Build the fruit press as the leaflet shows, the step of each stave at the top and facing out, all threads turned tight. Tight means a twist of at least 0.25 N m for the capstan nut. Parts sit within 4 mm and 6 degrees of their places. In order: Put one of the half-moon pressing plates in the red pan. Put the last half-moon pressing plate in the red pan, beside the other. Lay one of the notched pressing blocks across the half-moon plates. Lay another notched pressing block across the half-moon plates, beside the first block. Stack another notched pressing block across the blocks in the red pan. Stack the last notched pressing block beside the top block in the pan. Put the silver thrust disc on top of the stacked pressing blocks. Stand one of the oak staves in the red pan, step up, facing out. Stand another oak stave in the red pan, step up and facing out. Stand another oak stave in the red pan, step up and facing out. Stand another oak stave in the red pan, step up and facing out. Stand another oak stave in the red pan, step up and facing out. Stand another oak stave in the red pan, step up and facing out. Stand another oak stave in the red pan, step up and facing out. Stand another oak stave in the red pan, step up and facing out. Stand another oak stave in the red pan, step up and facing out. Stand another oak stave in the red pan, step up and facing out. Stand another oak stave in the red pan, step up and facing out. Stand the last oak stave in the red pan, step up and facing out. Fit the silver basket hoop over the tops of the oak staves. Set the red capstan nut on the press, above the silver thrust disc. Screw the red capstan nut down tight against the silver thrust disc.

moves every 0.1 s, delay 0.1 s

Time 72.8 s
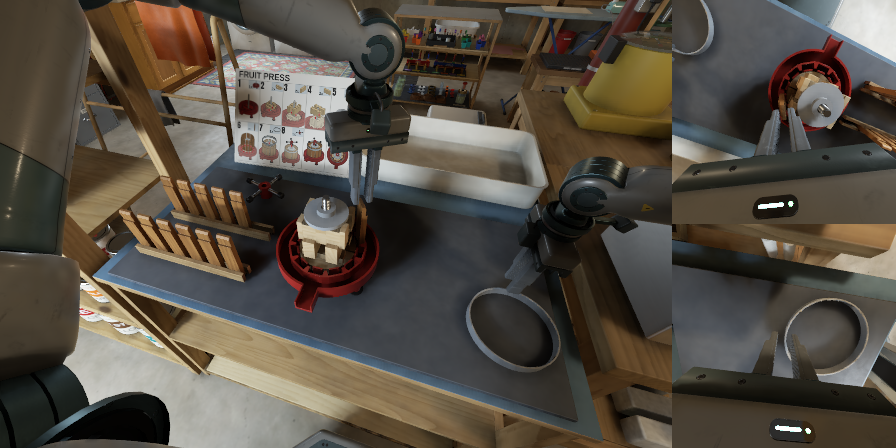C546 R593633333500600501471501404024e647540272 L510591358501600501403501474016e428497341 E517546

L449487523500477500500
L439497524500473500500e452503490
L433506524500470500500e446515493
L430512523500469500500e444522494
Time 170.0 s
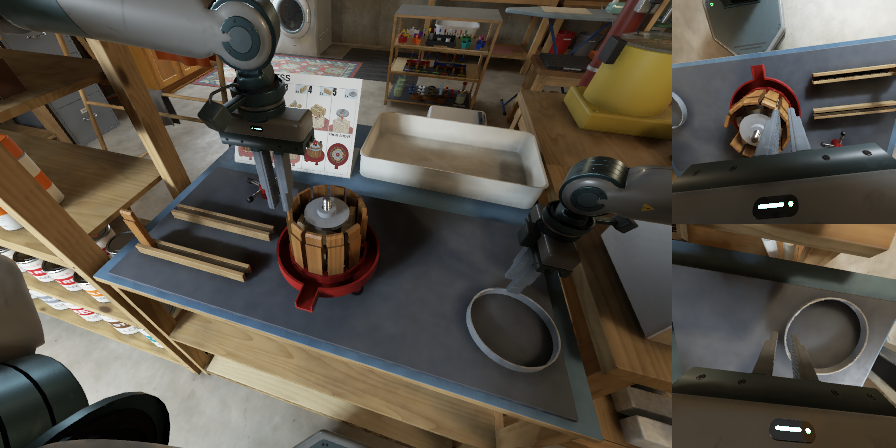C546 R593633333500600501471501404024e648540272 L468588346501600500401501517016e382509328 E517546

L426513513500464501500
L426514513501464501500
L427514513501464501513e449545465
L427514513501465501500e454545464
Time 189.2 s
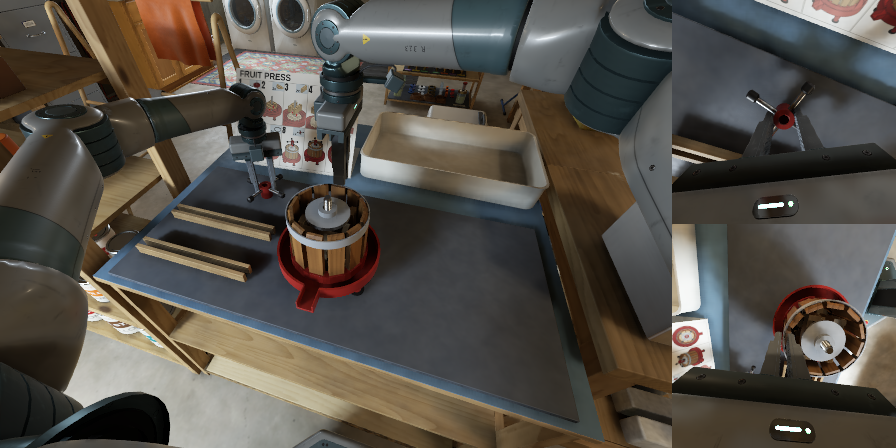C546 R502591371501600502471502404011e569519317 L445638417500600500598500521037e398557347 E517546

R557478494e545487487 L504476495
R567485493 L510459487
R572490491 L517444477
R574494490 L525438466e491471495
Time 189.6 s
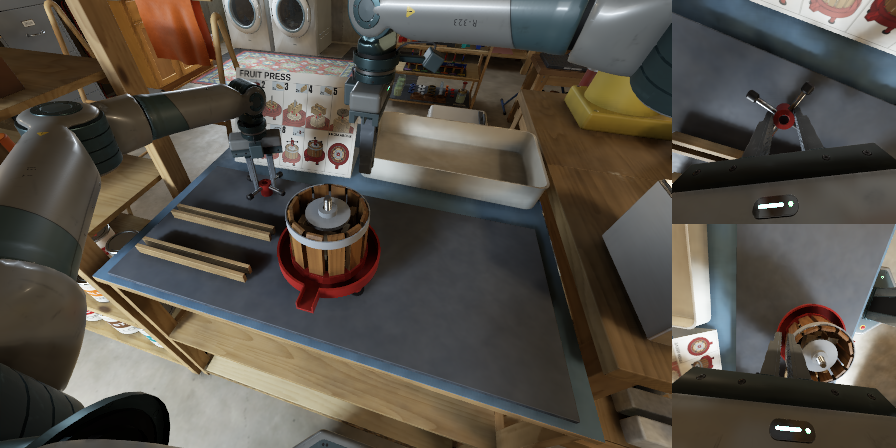C546 R516584370501600502471502404011e582514313 L446634416500600500598500521037e397555347 E517546

R574497491499500500500 L530438459e494469496
R574499492 L534441455e496470496
R574500492 L536444452e499473497
R575500491499500500529 L537446450e503475499
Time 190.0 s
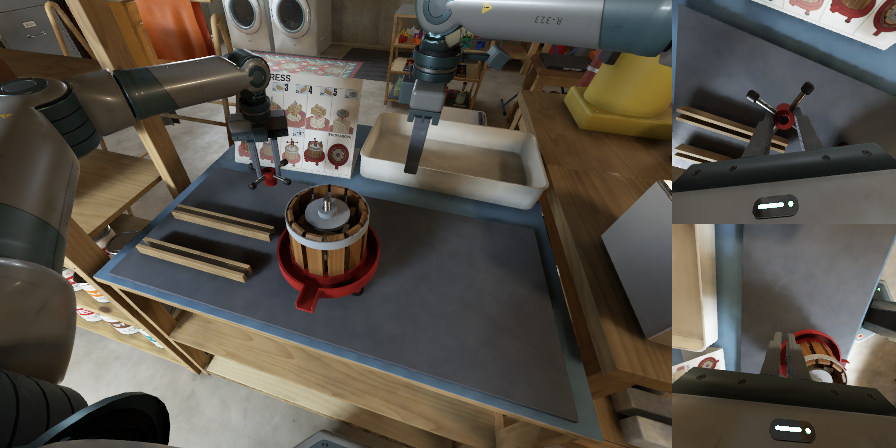C546 R539583368500600502471502404011e600514307 L454616406500600501598500521037e394546345 E517546

R574499490 L538447448e506475500
R574499490 L539448447e509476501
R574499490499500500500 L540449446e513474502
R572499490 L540451446500501500500e516474503
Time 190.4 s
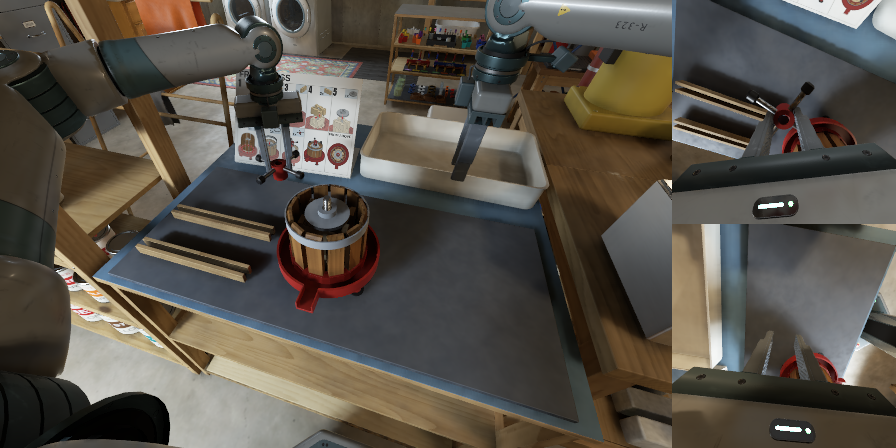C546 R561583366500600501471501404040e615515298 L466600391500600500598500521037e394538345 E517546

R568499491 L540453445e520473504
R554500492 L541455443e524474505
R534500494 L542458441e527473505
L541466442e529474505
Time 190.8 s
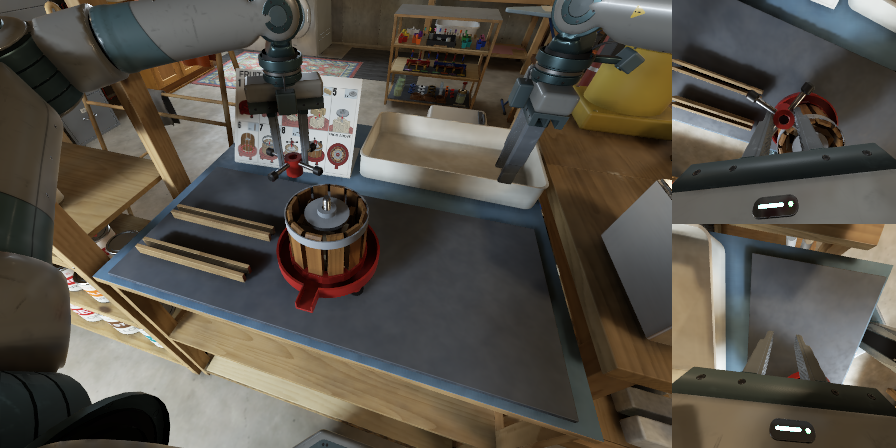C546 R582583364500600501471500404040e627517290 L477586375500600501598500520037e398530345 E517546

R506499498 L539478445
L533493453
R500499499 L525508463
L517514475
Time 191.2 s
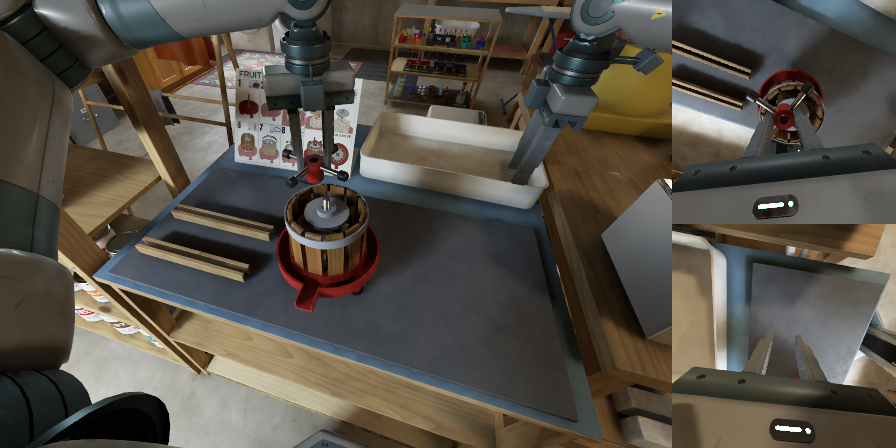C546 R586583363500600500471500404040e628518288 L490578357499600501598500520037e408522347 E517546

L509512485
hold
hold
hold
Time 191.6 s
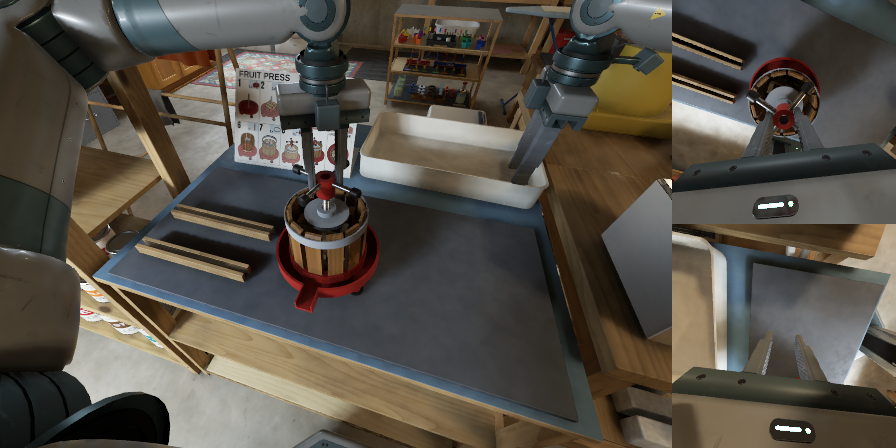C546 R586583363500600500471500404040e628518288 L494582352500600500598500520037e410523348 E517546

hold
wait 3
R499499500 L499498500
hold
hold
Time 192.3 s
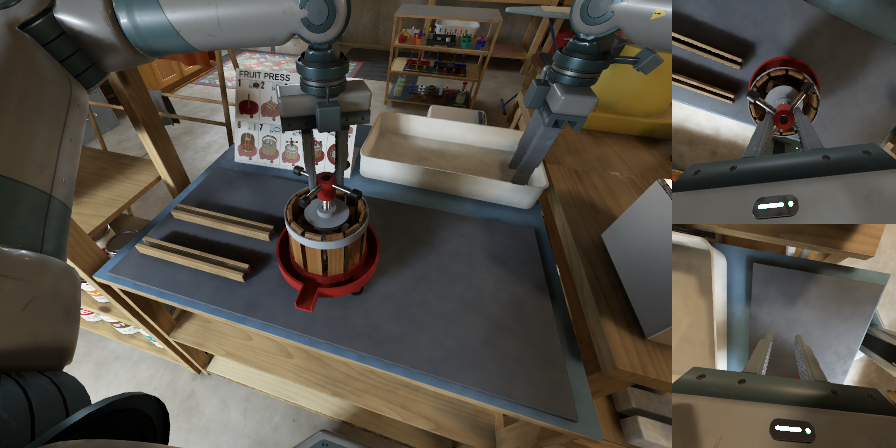C546 R586583363500600500471500404040e628518288 L494582352500600500598500520037e410523348 E517546

R499499499 L499499499
hold
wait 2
L500501498
L500503498
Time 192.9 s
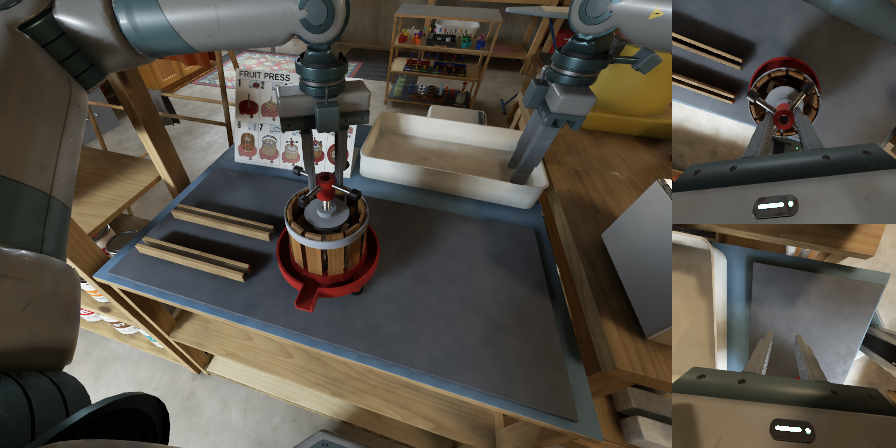C546 R586583363500600500471500404040e628518289 L493582352500600500598500520037e409524348 E517546

L500505498
L500506499
L500506499
L500506499
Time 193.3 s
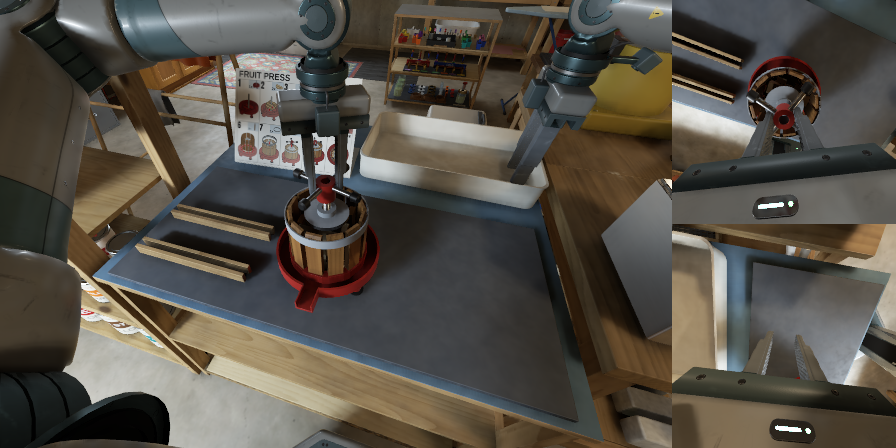C546 R586583363500600500471500404040e628518289 L494584352500600500598500520037e409525349 E517546

L500506499
L500505499
hold
L500498499
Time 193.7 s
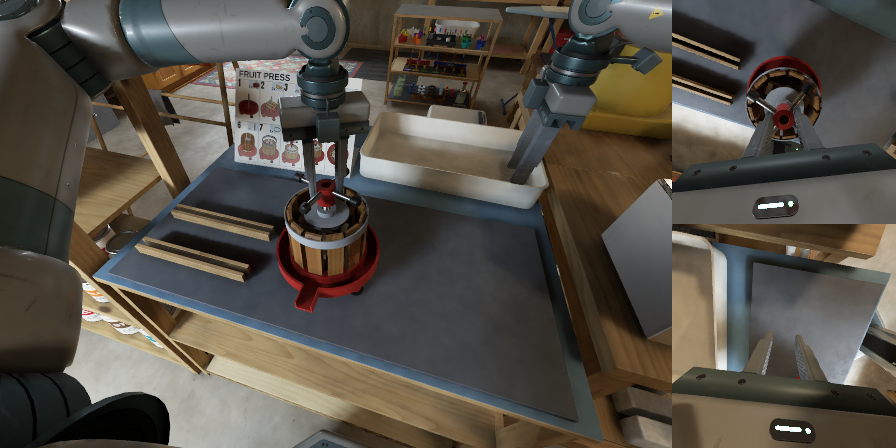C546 R586583363500600500471500404040e628518289 L494586352500600500598500520037e409526349 E517546

hold
hold
hold
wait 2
L499498498500522500500
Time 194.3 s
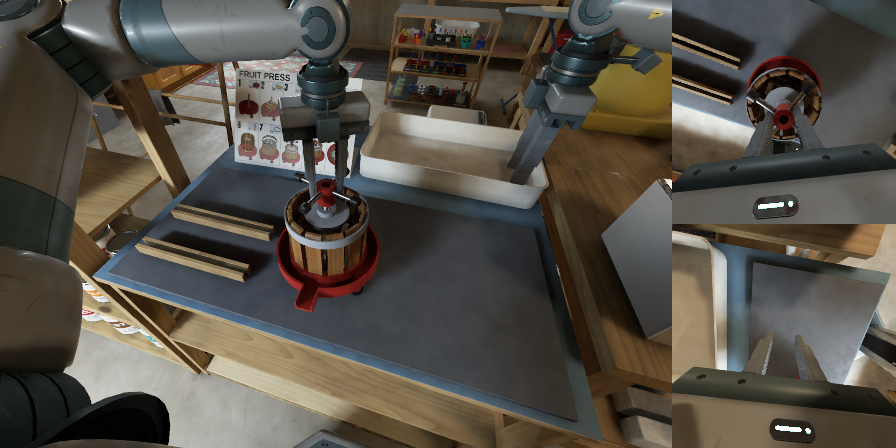C546 R586583363500600500471500404040e628518289 L494586352500600500598500520037e409526349 E517546

L499498498500544500500
L499498498500564500500e502514504
L499498498500571500500
L499498498500574500500e503514504
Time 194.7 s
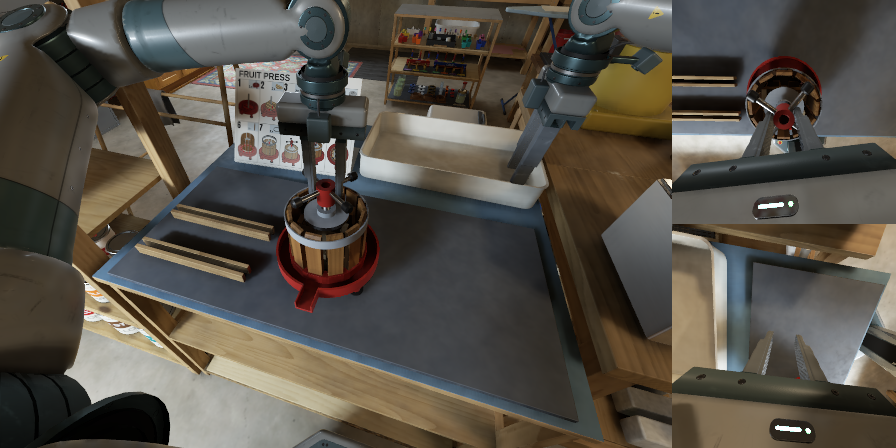C546 R586583363500600500471500404040e628518288 L494586352500600500597500477037e409528349 E517546

L499499498500571500540
L499499498500553500540
L499500499500531500540
L500500500500513500540
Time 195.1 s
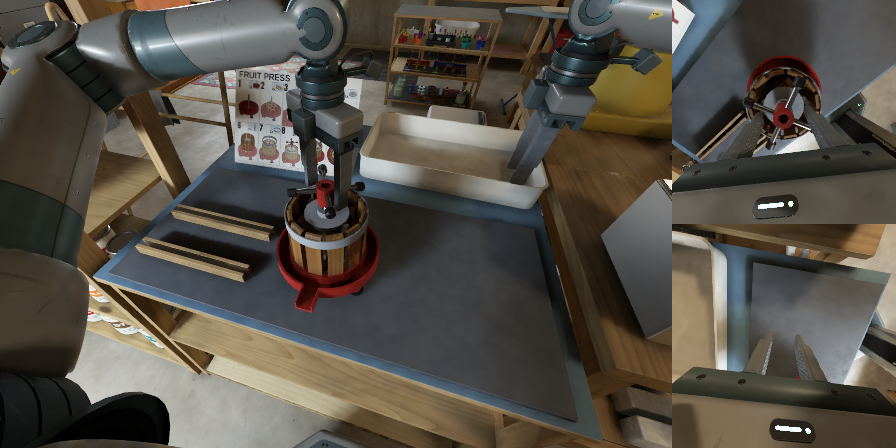C546 R586583363500600501471501404040e628518289 L493586352500600500557500418092e410533351 E517546

L500500500500504500537
hold
L499499500
L494499508e496498498
L487499515
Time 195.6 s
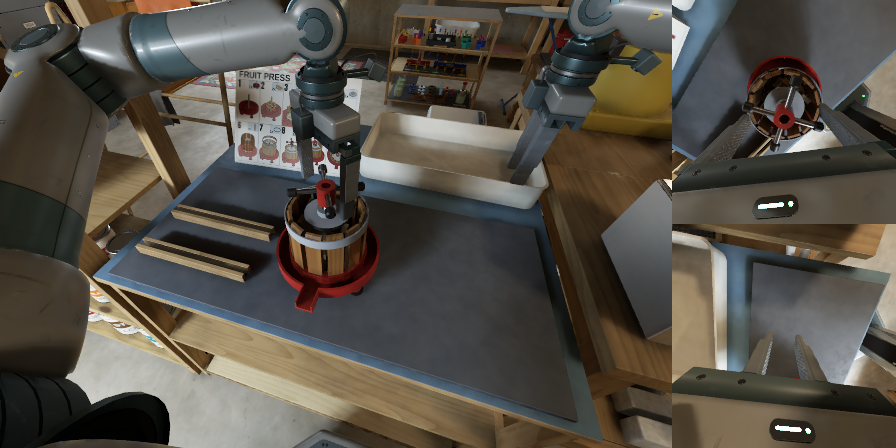C546 R586583363500600500471500404040e628518289 L493586352500600500554500416128e409533351 E517546

L476499511500496500500
L466499502500492500500
L455500497500489500500
L448500501500487500500
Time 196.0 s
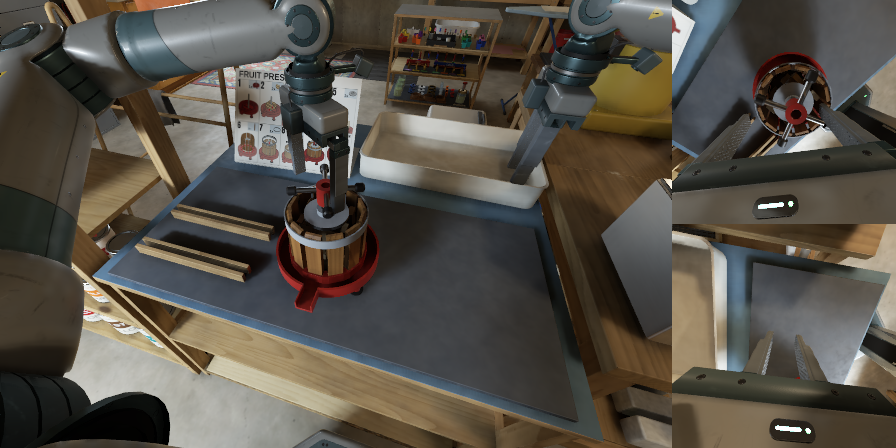C546 R586583363500600500471500404040e628518288 L486586355500600500558500419128e401533347 E517546

L449500514500487500500
L456500529500487501500
L473500541500487501500e488503494
L491500547500487501500
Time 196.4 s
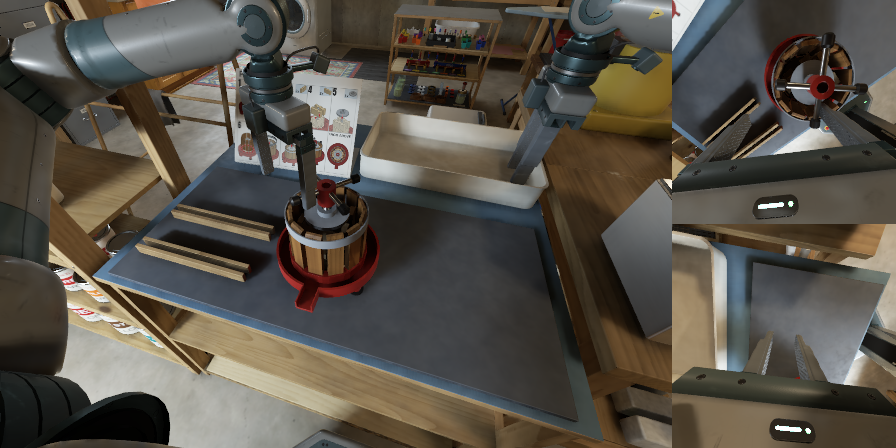C546 R586583363500600501471501404040e628518289 L472586361500600500569500427128e390536343 E517546

L514500542500487500500
L532500532500487500500
L545500514501487500500
L550500495501487500500
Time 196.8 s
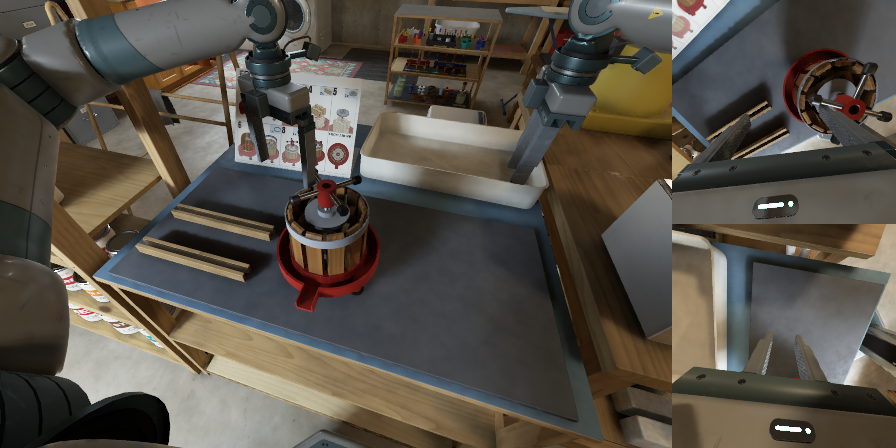C546 R586583364500600500471500404040e628518289 L475587373500600499578499438128e398535346 E517546

L546500473501487500500e535493513
L536499456500487500500e525491508
L518499443500486500500
L500499437500486500500
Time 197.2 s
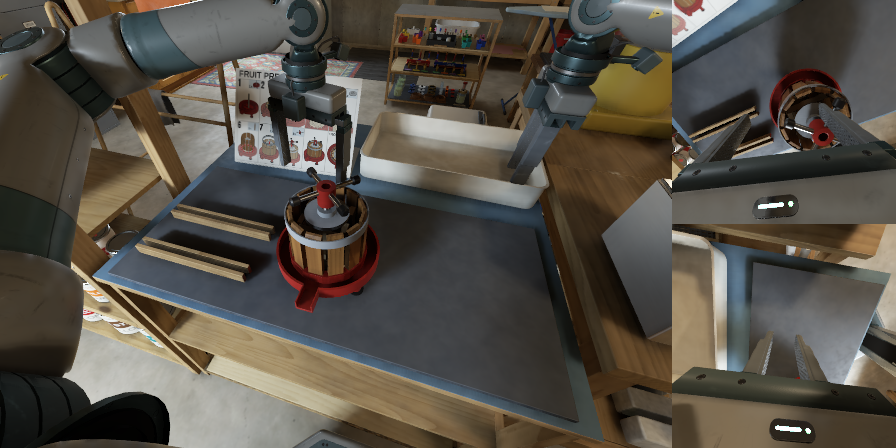C546 R586583363500600500471500404040e628518288 L488587366500600500586500449128e406533349 E517546

L478500441500487500500
L460500450500487500500
L447500469499487500500
L442500487499487500500e445505473
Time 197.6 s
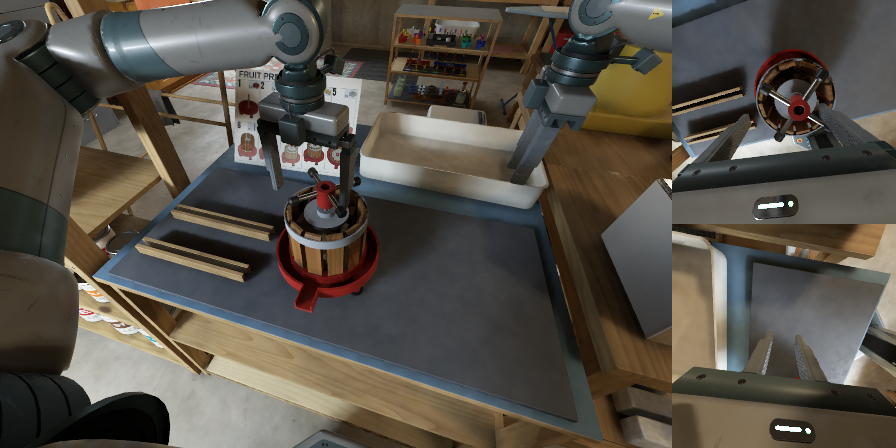C546 R586583363500600500471500404040e628518289 L484587351500600501592501461128e400532347 E517546

L447500509499487500500
L456501525499487500500
L474500538499487500500
L493500545500487500500
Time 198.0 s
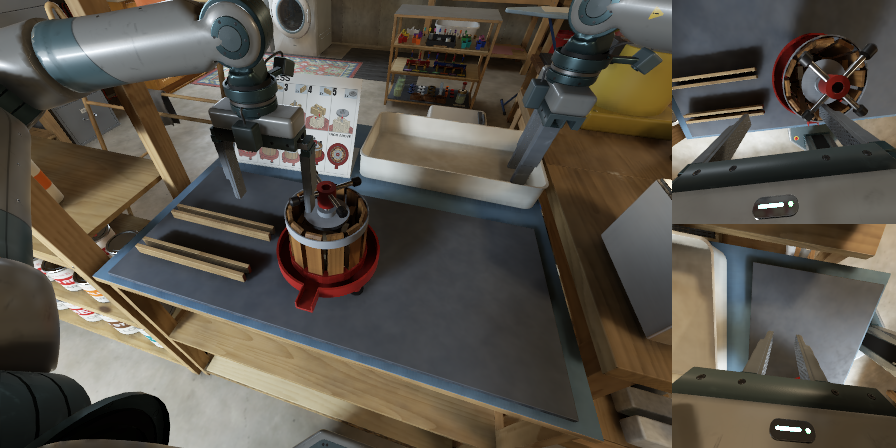C546 R586583364500600500471500404040e628518289 L467587352500600500597500476128e384534339 E517546

L516500542500487501500
L534500533500487501500
L548500515500487501500e546493524
L554500496501487500500e547490522
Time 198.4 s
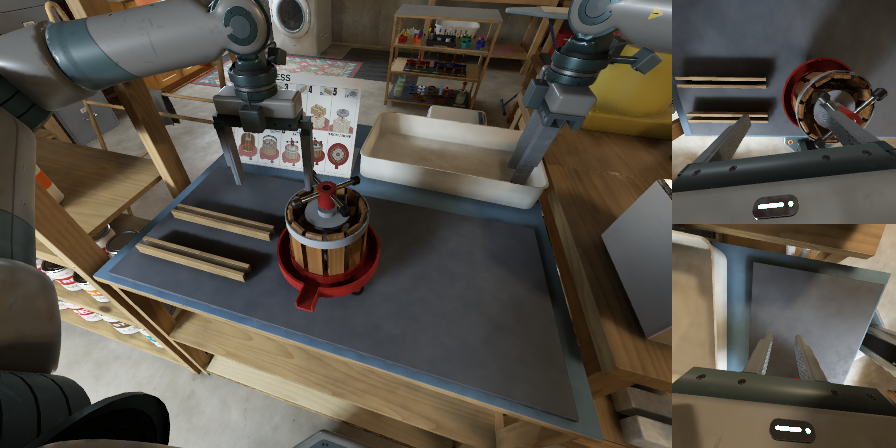C546 R586583364500600500471500404040e628518289 L471588364500600499599500490128e392534343 E517546

L551500474501487500500
L544500457501486499500
L526500443501486500500
L507499436500487499500
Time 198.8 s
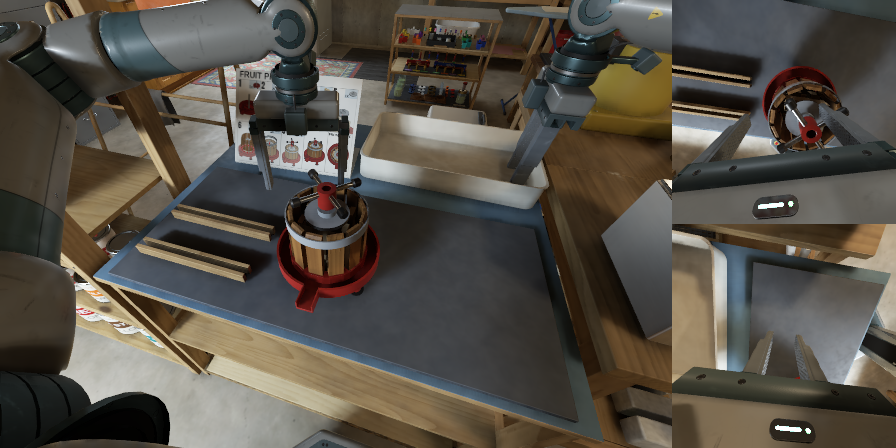C546 R586583363500600500471500404040e628518289 L486588357500600500600500504128e403531348 E517546

L484499439500487500500e485493492
L466499448499487499500e468496484
L453500466499487500500e455499478
L447500484499487500500
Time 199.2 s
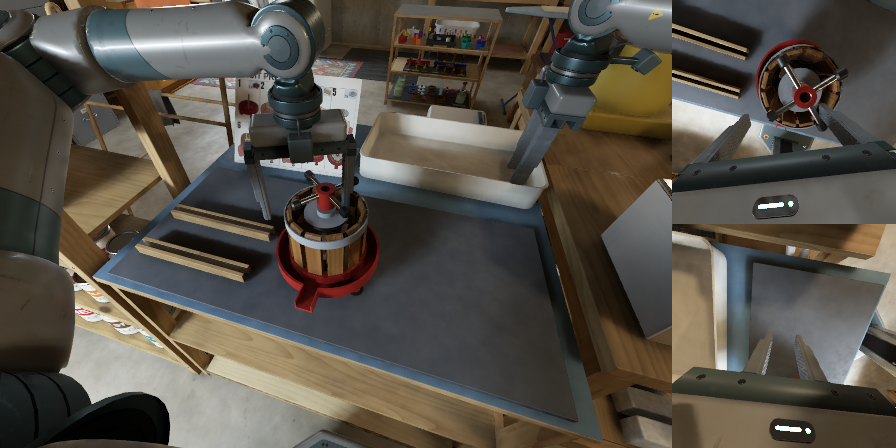C546 R586583363500600500471500404040e628518289 L484588341500600501599500516128e399529346 E517546

L450500505499487500500
L459500523499487500500
L476500538499487500500
L495501545500487501500
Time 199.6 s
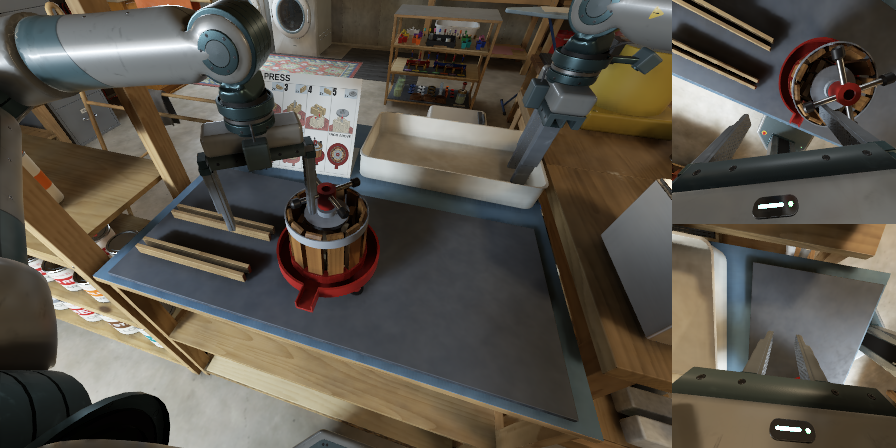C546 R586583364500600501471501404040e628518289 L469588340500600500595500530128e385531338 E517546

L518501543500487501500
L536500535501487501500
L551500518501486500500e550492526
L558500500501486500500e554488525
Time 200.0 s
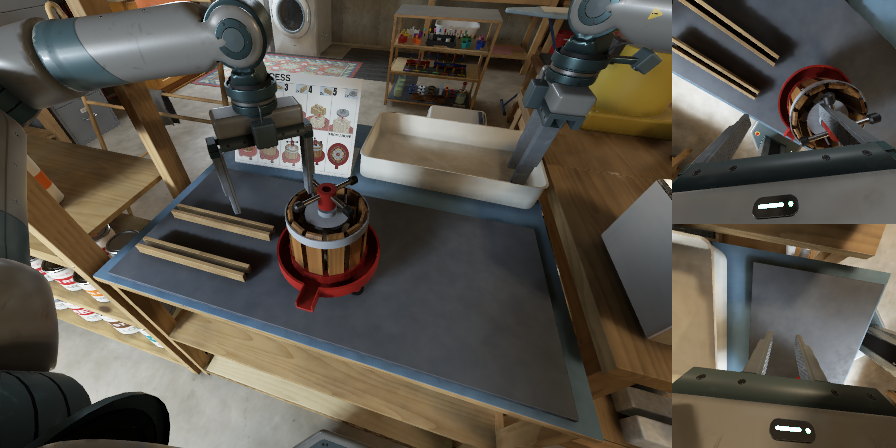C546 R586583364500600500471500404040e628518289 L472589354500600499590501544127e391532342 E517546

L557500479501486500500
L549499460501487500500
L531499445501487500500
L513499438500487499500
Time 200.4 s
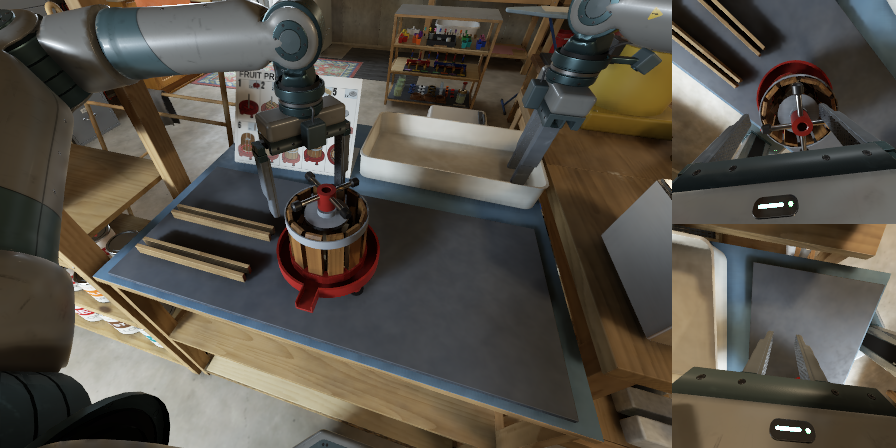C546 R586583363500600500471500404040e628518288 L489589348499600500582501557128e406527348 E517546

L491500440500487499500e496491496
L473500448499487499500e478493489
L459500466499487500500
L451500483499487500500
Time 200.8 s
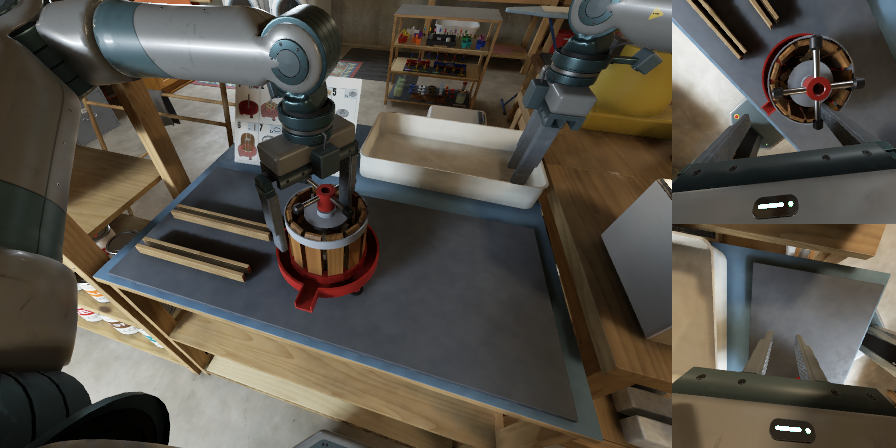C546 R586583363500600500471500404040e628518289 L488589333500600501574499567128e405525347 E517546

L453500506499487500500
L461500524499487500500
L478501539499487500500
L496501547500487500500
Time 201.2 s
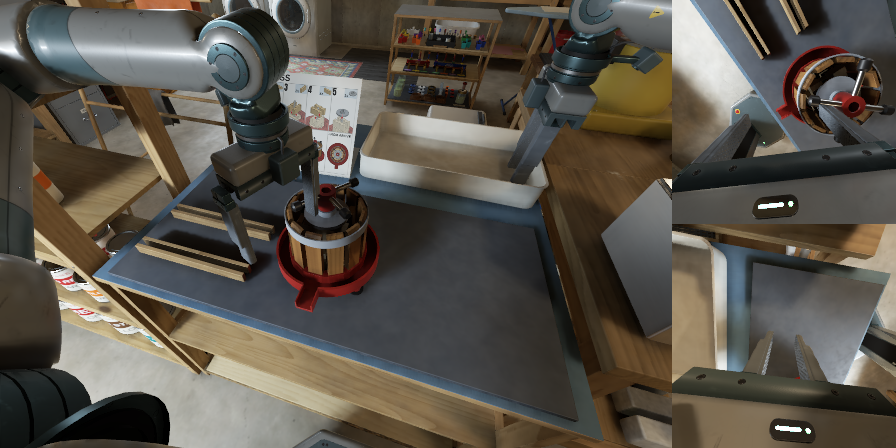C546 R586583364500600501471501404040e628518289 L475589331500600500564500577128e390527341 E517546

L519501547500487501500e520501512
L537500540501486501500e538496520
L548500524501486501500e550491523
L554501511502486500500e553491522
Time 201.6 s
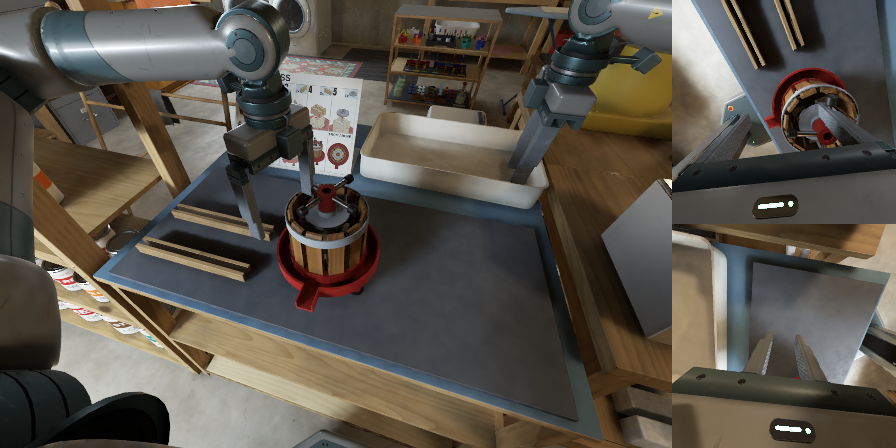C546 R586583364500600501471501404040e628518289 L478590346500600499552501586128e396528344 E517546

L549500495501486500500e550491518
L540499485501487500500e540491513
L526498485e526494508
L514499489500495499500e514497504
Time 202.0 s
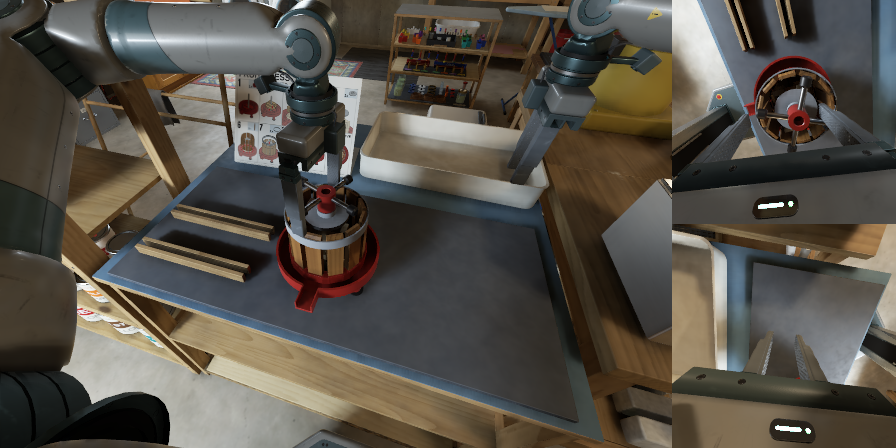C546 R586583363500600500471500404040e628518288 L491590346499600499540501592128e407525348 E517546

hold
hold
L500499499
hold
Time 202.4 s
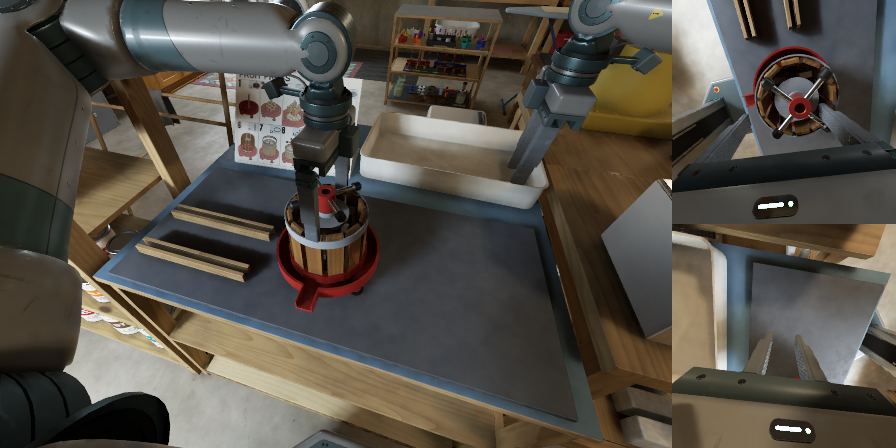C546 R586583363500600500471500404040e628518289 L495590344500600500536500593128e410524349 E517546

L500499500
L499499507
L497499515501499500500
L496498521
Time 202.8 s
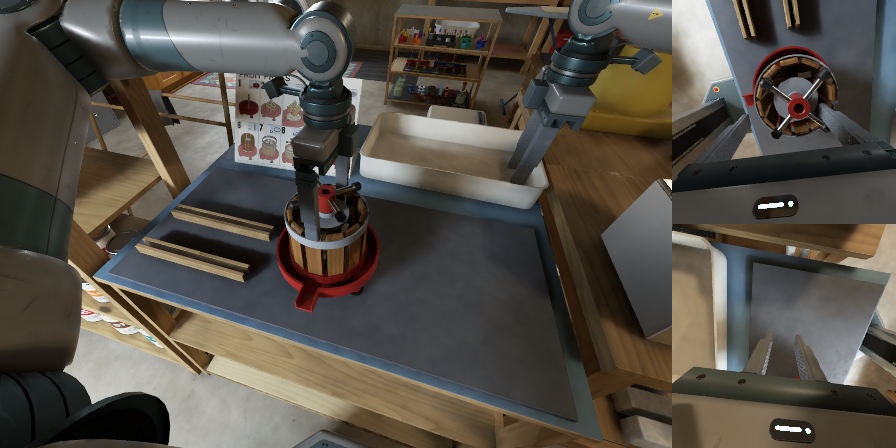C546 R586583363500600500471500404040e628518289 L495590346500600499536500593128e410525349 E517546

L495498523501498500500
L497498517
hold
L499499503
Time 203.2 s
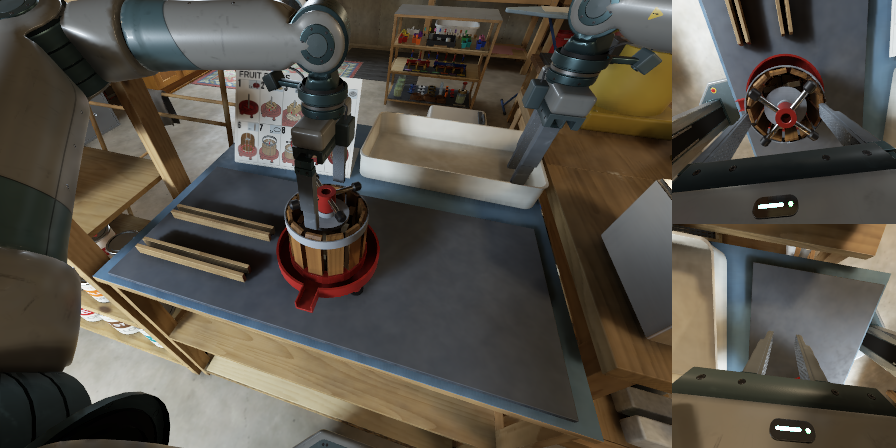C546 R586583363500600500471500404040e628518289 L494590352500600500534500594128e409525349 E517546

L499499500500500501460
L499499499500500501460
L500499499500500500460
L500499499501500500460
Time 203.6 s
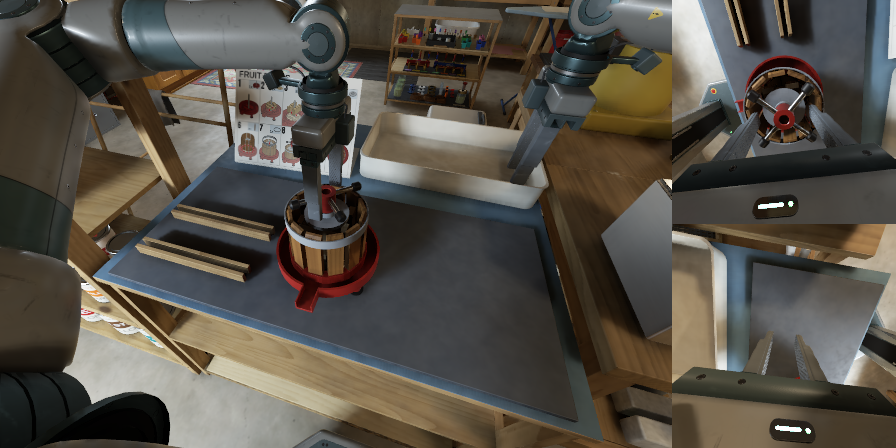C546 R586583363500600500471500404040e628518289 L493590352500600500534500594083e409526349 E517546

L500499499501500500460
L500499499500500500460
L500499499500500500460
L499499499500500500490
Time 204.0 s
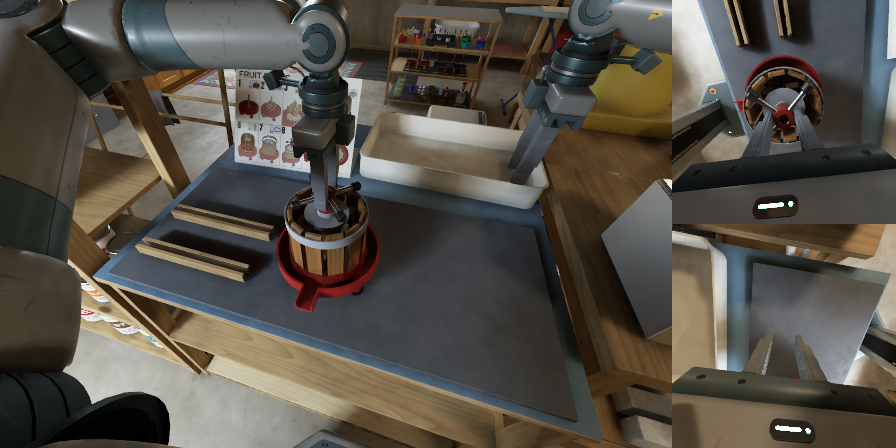C546 R586583363500600500471500404040e628518289 L494590352500600500534500594037e409525349 E517546

L499499499500500500490
L499499499500500500490
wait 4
L500499499500518500500
L500499499500536500500
L500500499500552500500e502509503
L500500499500558500500
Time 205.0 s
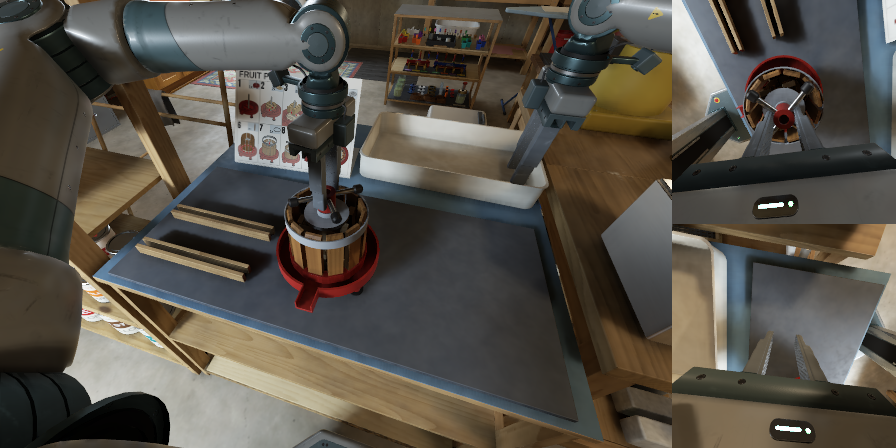C546 R586583363500600500471500404040e628518289 L494590352500600500559500581037e409527349 E517546

L500500499500560500500
L499500499500559500500
L499500499500551500500
L499499499500542500500e502508502
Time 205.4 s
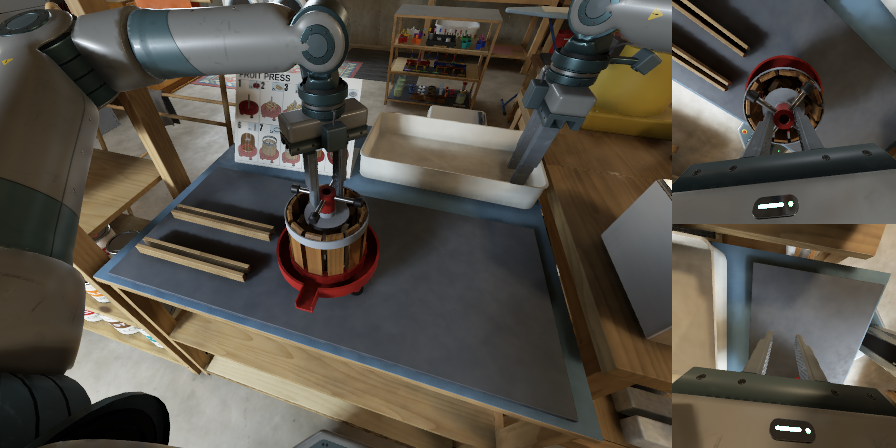C546 R586583363500600500471500404040e628518289 L494590352500600500592500538037e409529350 E517546

L499499499500532500500
L499499499500525500500
L500499499500520500500
L500499499500516500500
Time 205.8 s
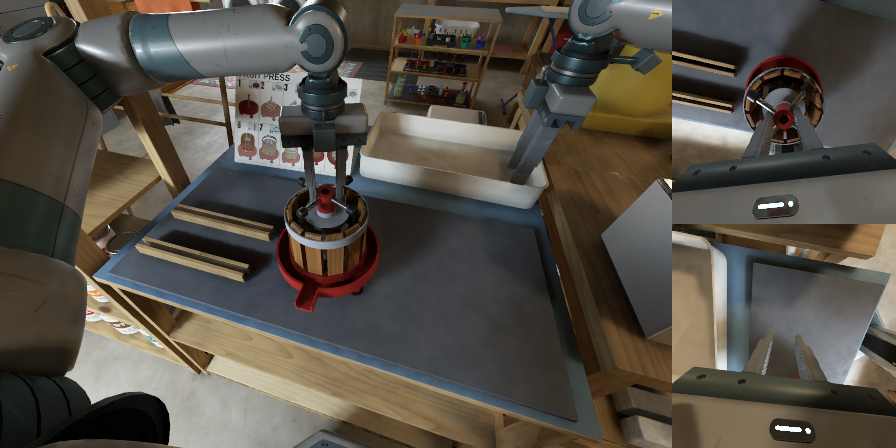C546 R586583363500600500471500404040e628518289 L494590352500600500600500502037e409532350 E517546

hold
L500499499500507500500
hold
hold
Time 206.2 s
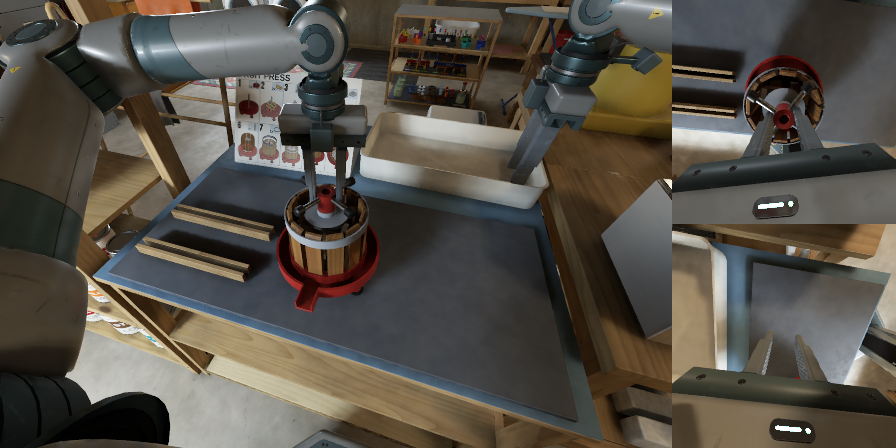C546 R586583363500600500471500404040e628518289 L494590352500600500600500495037e409532350 E517546

hold
hold
L499499499500503500517
hold
hold
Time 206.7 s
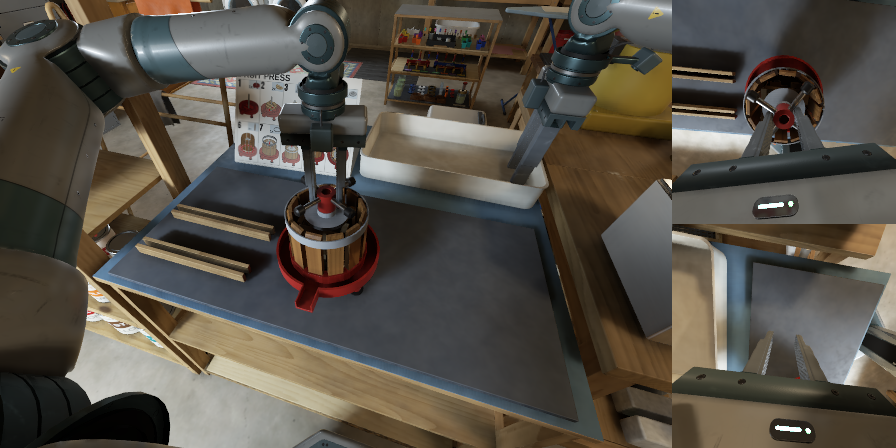C546 R586583363500600500471500404040e628518289 L494590352500600500600500494052e409532350 E517546

hold
L500492499
L500479499
L498468499e502480496
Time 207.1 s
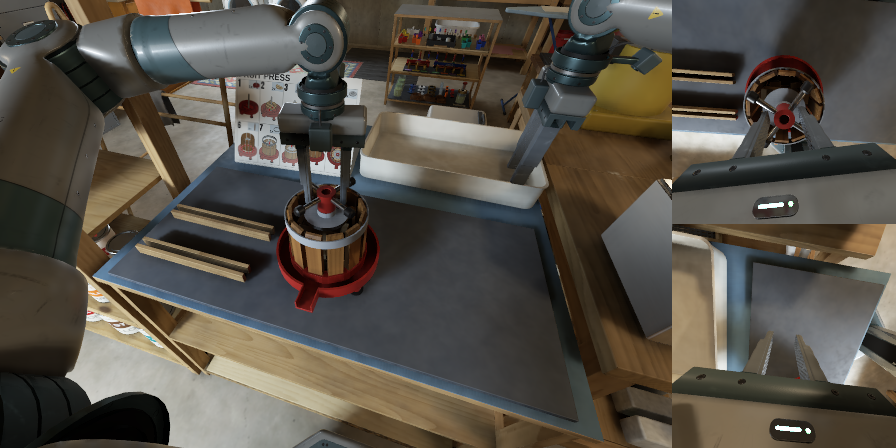C546 R586583363500600500471500404040e628518289 L493590352500600500600500492054e409532350 E517546

L494464497e500480495
L486467496e492484493
L476475494e481492491
L462482493e468496486
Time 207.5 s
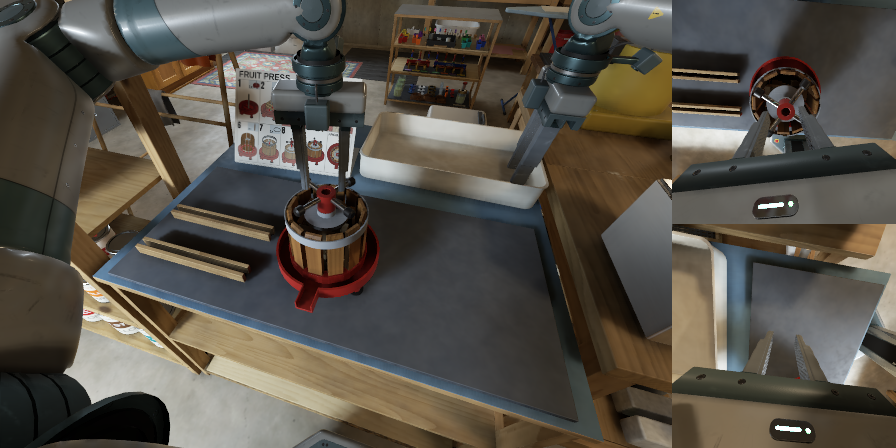C546 R586583363500600500471500404040e628518289 L491579352500600500600500492054e407526348 E517546

L449489490e455501481
L440491489
L435492487
L437493487
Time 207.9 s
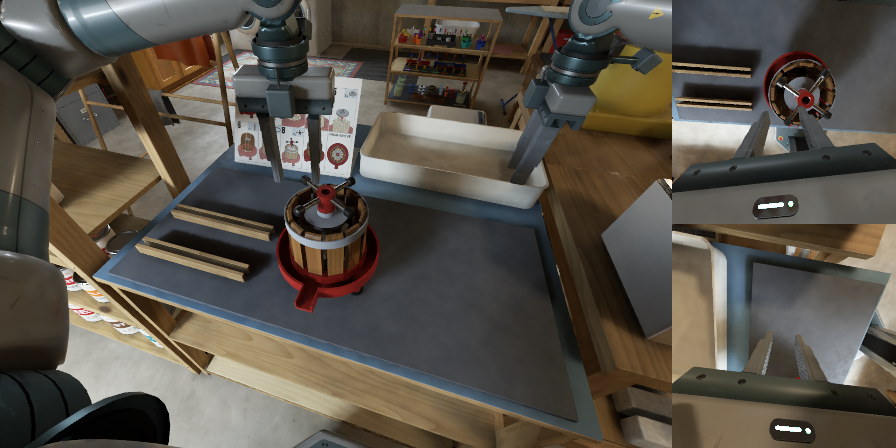C546 R586583363500600500471500404040e628518289 L479576350500600501600500492054e396526343 E517546

L442494488
L455496491
L472497494
hold
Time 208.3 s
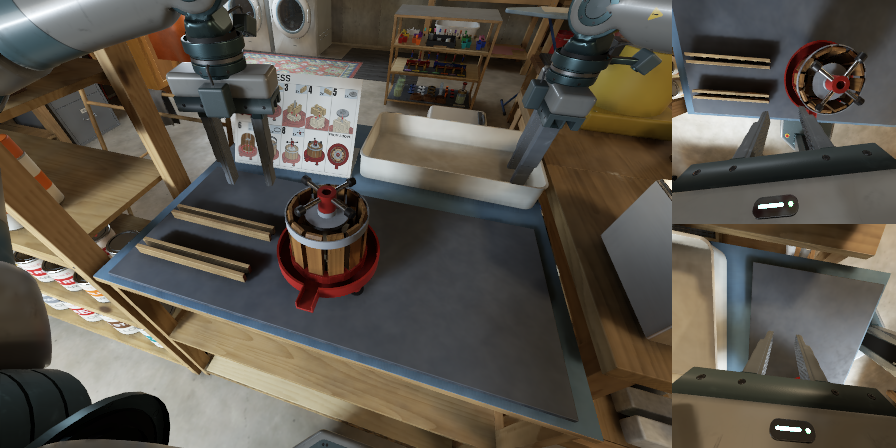C546 R586583364500600500471500404040e628518289 L461574347501600501600499492054e380529334 E517546

hold
hold
hold
hold
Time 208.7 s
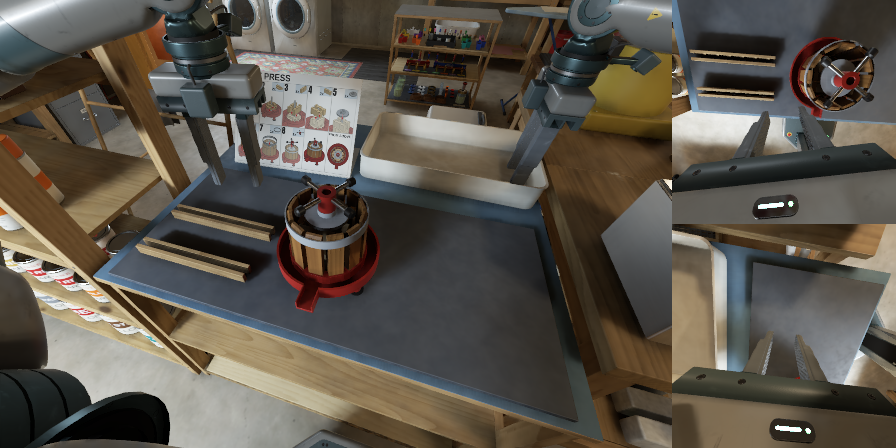C546 R586583364500600500471500404040e628518289 L457574346500600500600500492054e377530332 E517546

hold
hold
hold
hold
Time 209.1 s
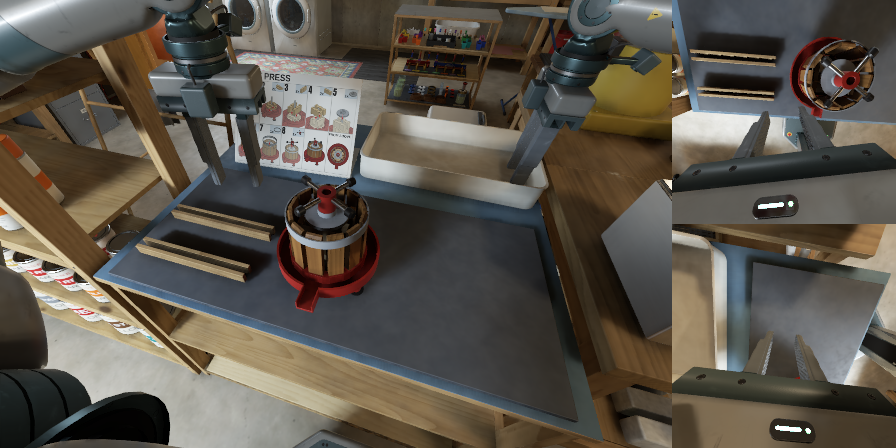C546 R586583364500600500471500404040e628518289 L457574346500600500600500492054e377530333 E517546

hold
hold
hold
hold
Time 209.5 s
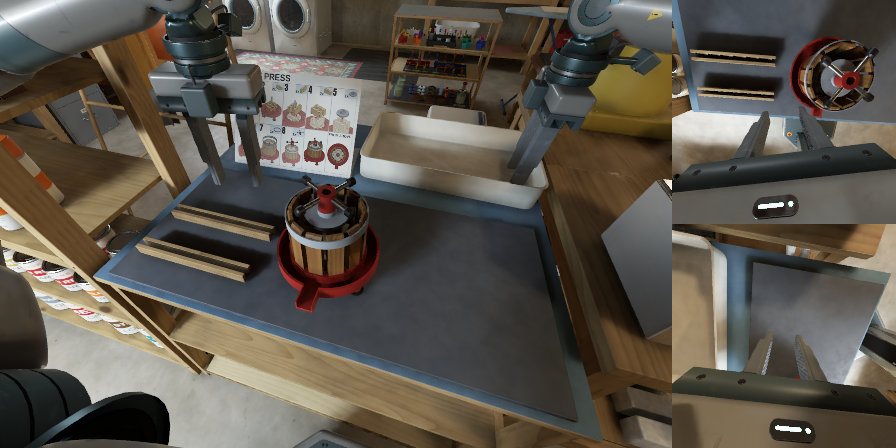C546 R586583364500600500471500404040e628518289 L457574346500600500600500492054e377530333 E517546

done
